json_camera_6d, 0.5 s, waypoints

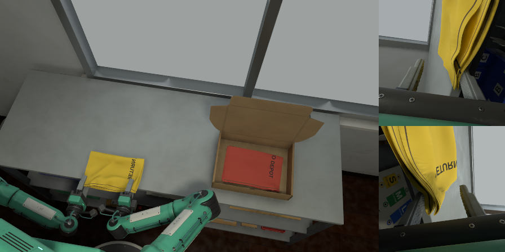R -260 273 1458, 13 -65 75, 5 -75 -66, 59. L -469 252 1471, 16 -79 59, -2 59 80, 59. Base. Camera 1457, 0 -45 -89
{"right": {"position": [-0.260, 0.273, 1.458], "rotation": [-0.990, -0.124, 0.062, 0.052, -0.747, -0.663], "gripper": 0.059}, "left": {"position": [-0.469, 0.252, 1.471], "rotation": [0.988, 0.138, -0.074, -0.022, 0.593, 0.805], "gripper": 0.059}, "base": [0.000, 0.000, 0.000]}

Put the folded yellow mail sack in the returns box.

{"right": {"position": [-0.260, 0.274, 1.460], "rotation": [-0.990, -0.124, 0.062, 0.052, -0.747, -0.663], "gripper": 0.034}, "left": {"position": [-0.469, 0.253, 1.473], "rotation": [0.988, 0.138, -0.074, -0.023, 0.593, 0.805], "gripper": 0.032}, "base": [0.000, 0.000, 0.000]}
